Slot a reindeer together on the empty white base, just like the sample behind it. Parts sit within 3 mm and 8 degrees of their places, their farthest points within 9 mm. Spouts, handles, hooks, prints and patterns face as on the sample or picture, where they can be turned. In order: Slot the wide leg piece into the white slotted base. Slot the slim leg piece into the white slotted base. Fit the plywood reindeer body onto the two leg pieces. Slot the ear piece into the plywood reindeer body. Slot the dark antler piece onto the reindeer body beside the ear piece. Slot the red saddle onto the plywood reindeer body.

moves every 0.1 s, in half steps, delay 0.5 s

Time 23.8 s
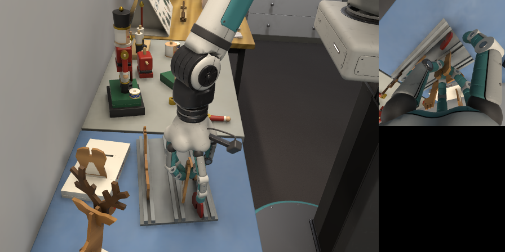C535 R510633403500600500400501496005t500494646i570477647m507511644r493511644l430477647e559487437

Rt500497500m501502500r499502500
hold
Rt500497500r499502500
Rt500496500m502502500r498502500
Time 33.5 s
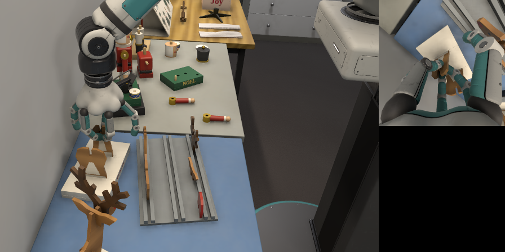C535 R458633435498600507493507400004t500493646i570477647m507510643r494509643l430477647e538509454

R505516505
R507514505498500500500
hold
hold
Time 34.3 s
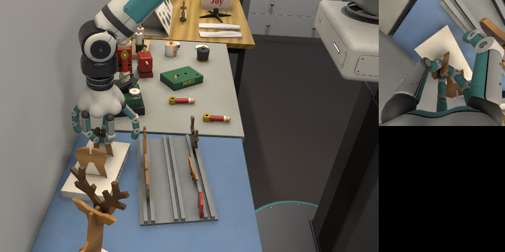C535 R459635435497600505493505400003t500493645i570477647m506509643r494509643l430477647e538510455

hold
hold
Rt500502497m504505500r496505500
Rt500491500
Rm504505500r496505500
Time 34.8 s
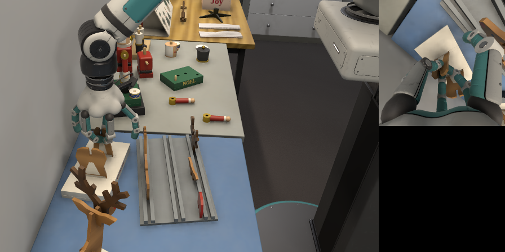C535 R459635435498600505493505400003t500493645i570477647m507509643r494509643l430477647e538510455

Rt500491500m504505500r496505500
R502496502t500494501m504506502r496506502
Rt500497501m502503503r497504503
Rt500499501m500500502r499501502
Rm499498502r500499502
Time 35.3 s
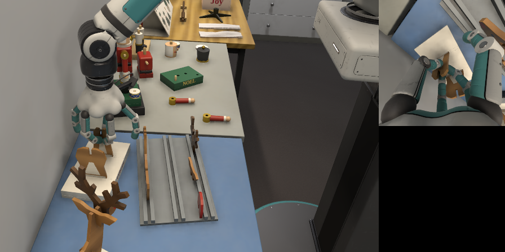C535 R459635435498600505493505400012t500489645i570477647m509513643r491512643l430477647e538510455

hold
hold
hold
R502490502
R502480502
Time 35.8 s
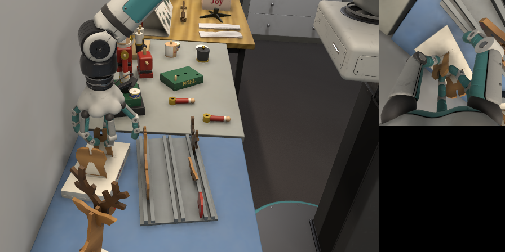C535 R459635435498600505493505400026t500481646i570477647m513518645r487518645l430477647e538510455

R504462500
R506446497500506500500
R509424493498524502500
R517410490498542502500
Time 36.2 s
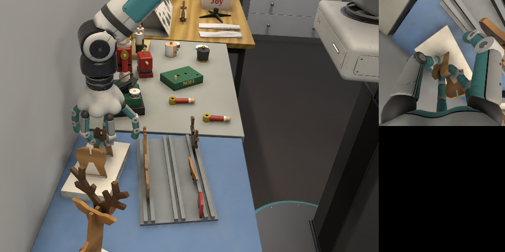C535 R459635435498600505493505400024t500481646i570477647m512516646r488517646l430477647e538510455

R530400480496556500500
R543402471496564500500
R563424458496570500500
R579454450496570500500
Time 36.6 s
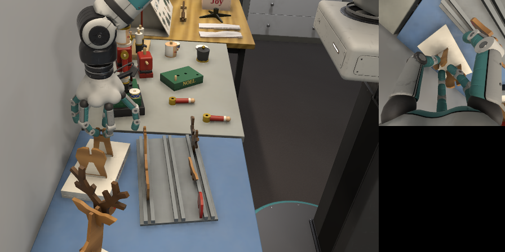C535 R459626434497600505489505401024t500481646i570477647m512516646r488517646l430477647e540505455

R584502447496570500500
R577546452496570499500
R558578465496568499500
R540590479496564499500
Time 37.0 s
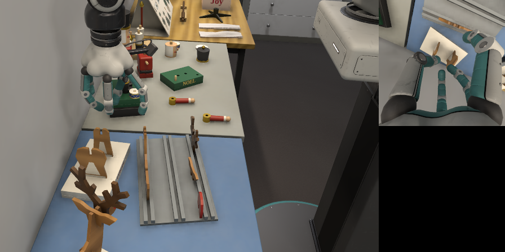C535 R466606429498600503449502414024t500481646i570477647m512516646r488516646l430477647e548490455

R523586489496552499500
R514574496498538500500
R506558499498522500500
R504546501
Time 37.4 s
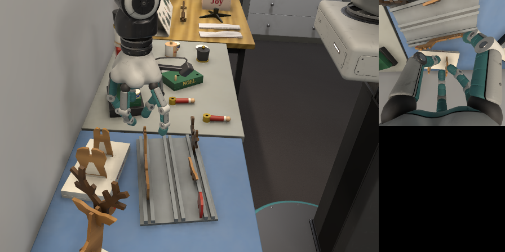C535 R483609418499600502413500451024t500481646i570477647m512516646r488516646l430477647e556482451

R502532502500502500500
R502520502
R502512502
R502506502
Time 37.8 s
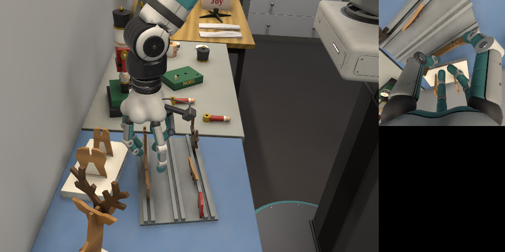C535 R487627415500600500401500484024t500481646i570477647m512516646r488516646l430477647e551490446

R502502502
R502500502
R502500502
hold
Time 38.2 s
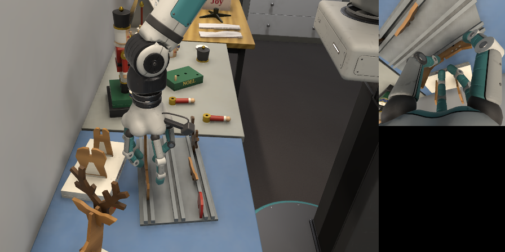C535 R487634415500600500401500486024t500481646i570477647m512516646r488516646l430477647e549495445

hold
R502506502
R502516502
R502530502
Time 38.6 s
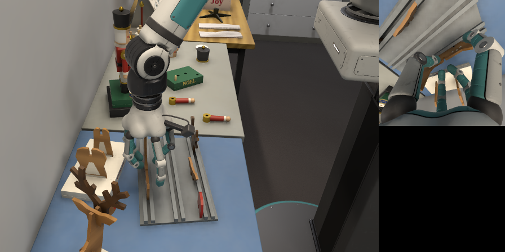C535 R487635415500600500401500486024t500481646i570477647m512516646r488516646l430477647e548496445

R502536502
R502536502498500502500
R502526502
R502518504
R502510502
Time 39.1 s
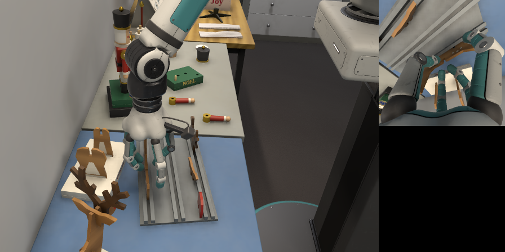C535 R487637415500600500401500486024t500481646i570477647m512516646r488516646l430477647e548497445

R502504502
hold
hold
hold
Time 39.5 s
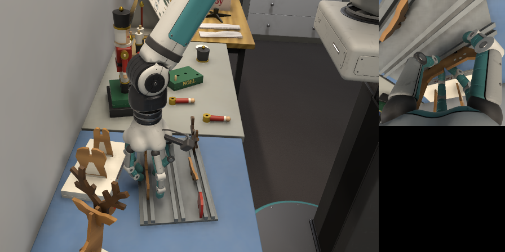C535 R487644415499600500401499486024t500481646i570477647m512516646r488516646l430477647e545502444

Rt500512498m495494499r505494499
Rm493491495r507491496
Rt500513497m493490495r507491495
Rt500513495m493490494r507490494
Rt500516493m493490493r507490493
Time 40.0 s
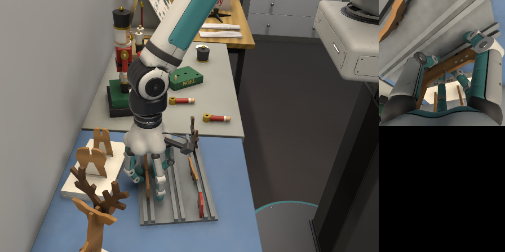C535 R487646415499600500401499486024t500481646i570477647m512516646r488516646l430477647e545503443

Rt500516492m493490492r507490492
Rt500518489m493489492
Rr507489492
hold
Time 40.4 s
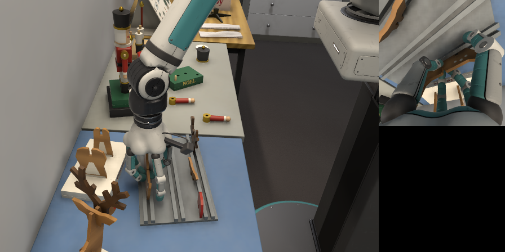C535 R487646415499600500401499486006t500492645i570477647m507510644r492510644l430477647e545503443

hold
R502492502
R502486502
R502480502
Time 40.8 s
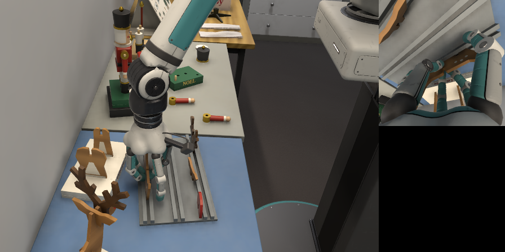C535 R487646415499600500401499486005t500495646i570477647m506511644r493511644l430477647e545503443

R502478502
hold
hold
hold
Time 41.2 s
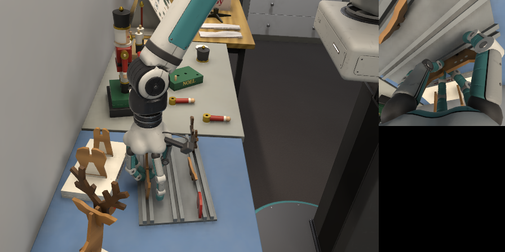C535 R487645415499600500401499486005t500495646i570477647m506511644r493511644l430477647e545503443

R500496500
R502494502
R502488502
R500478502
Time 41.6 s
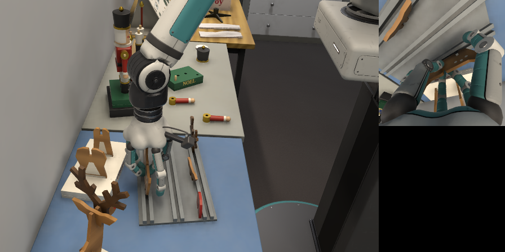C535 R487642415499600500401499486005t500495646i570477647m506511644r493511644l430477647e546501444

R493458505500502500500
R483442508500504498500
R465426514501510496500
R446418519501518494500
R429416525501522492500
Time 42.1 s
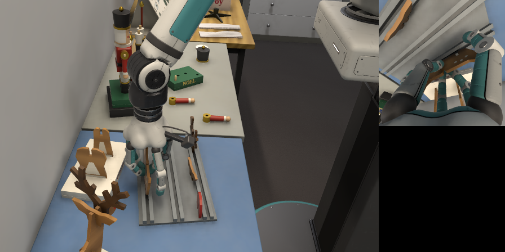C535 R487642415499600500401499486005t500495646i570477647m506511644r493511644l430477647e546500444

R419422528501522492500
R417438528501520494500
R425460527501518494500
R444492521500512496500
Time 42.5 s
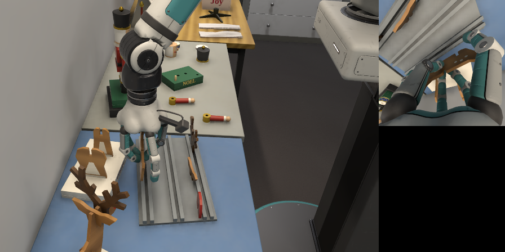C535 R483630417501600500401501490005t500495646i570477647m506511644r493511644l430477647e548495447

R464520515500508498500
R483528508
R497524504
R502516502
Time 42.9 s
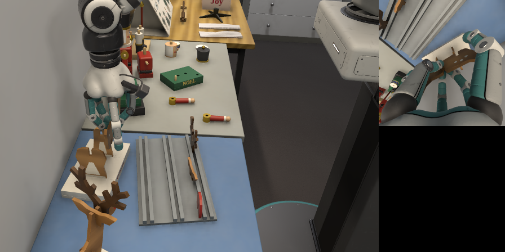C535 R466615422506600500400506506005t500495646i570477647m506511644r493511644l430477647e544498452

R502508502
R502504500500500502500
hold
hold
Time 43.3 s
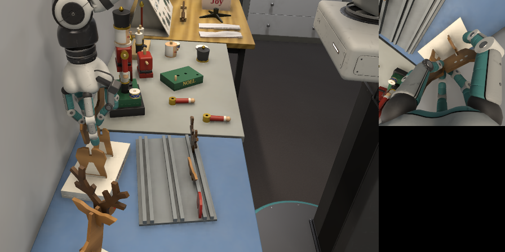C535 R457617425509600500401509512005t500495646i570477647m506511644r493511644l430477647e539509453

hold
hold
R502502502500498500500
R502506502502498500500
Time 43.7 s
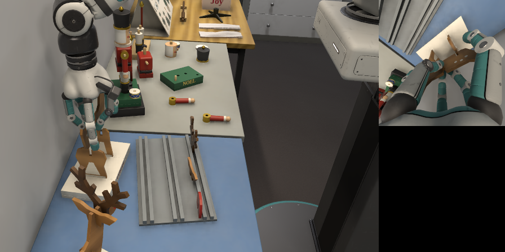C535 R457620425508600500401508512005t500495646i570477647m506511644r493511644l430477647e538510453

R502508502
R502508502
R502508502
R502508502
R502508502
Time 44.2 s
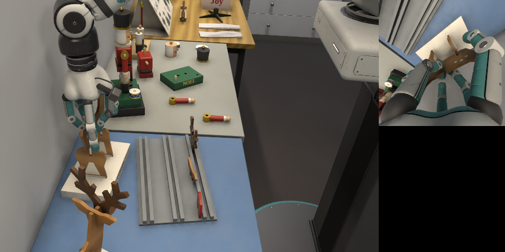C535 R457620425508600500401508511005t500495646i570477647m506511644r493511644l430477647e538511453

R502508502
R502506502
hold
R502502504500500498500
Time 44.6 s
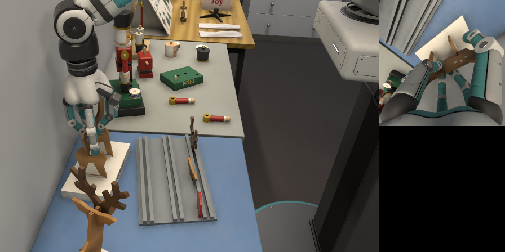C535 R457623425508600501401508511005t500495646i570477647m506511644r493511644l430477647e538512452

hold
hold
R502500502
R502504502
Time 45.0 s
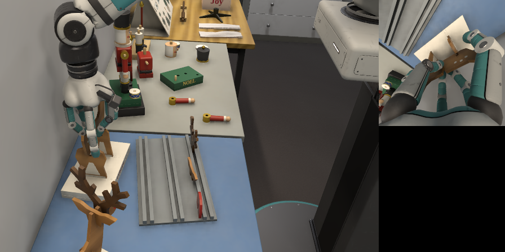C535 R457624425508600501401508511005t500495646i570477647m506511644r493511644l430477647e537513452

R502508502
R502508502
R504506501
R502506502
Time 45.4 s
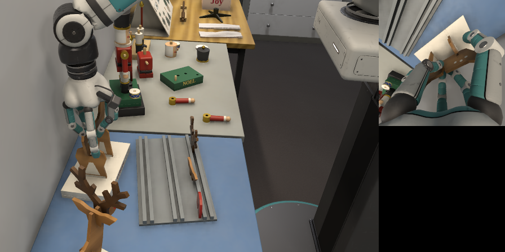C535 R457624425509600501401509511005t500495646i570477647m506511644r493511644l430477647e537514453

R502508502
R502508502
R504508501
hold
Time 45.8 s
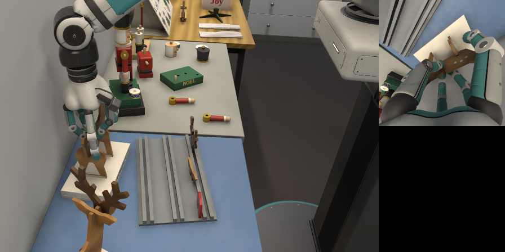C535 R457626425509600501401509511005t500495646i570477647m506511644r493511644l430477647e537515452

hold
R502502502
R502498502
R502498502504500500500
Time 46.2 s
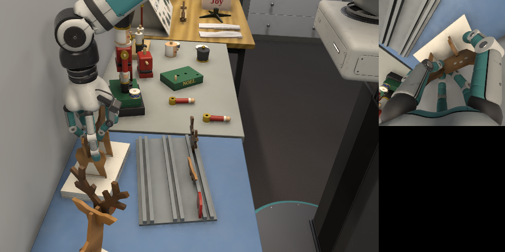C535 R457627425509600501401509511004t500495646i570477647m506511644r493511644l430477647e537516452

R502496502506500501500
R500496500
R500498500504500500500
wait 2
R504498503
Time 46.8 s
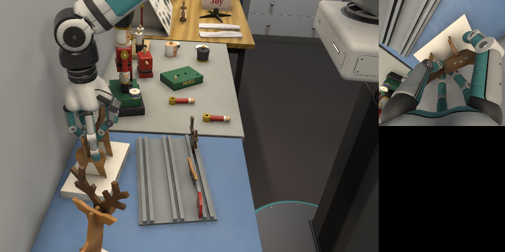C535 R456627425509600502401509512005t500495646i570477647m506511644r493511644l430477647e537516452

hold
hold
hold
R500500502
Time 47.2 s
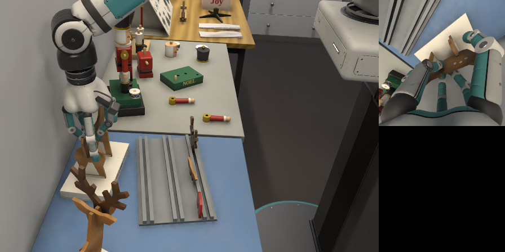C535 R456627425509599504401509512005t500495646i570477647m506511644r493511644l430477647e537517451

R500504502
R500506502
R502506502
hold
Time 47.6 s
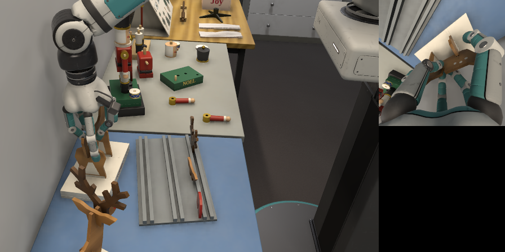C535 R456627425509599505401509512005t500495646i570477647m506511644r493511644l430477647e537517451

hold
R502508502
R504512501
R504514501
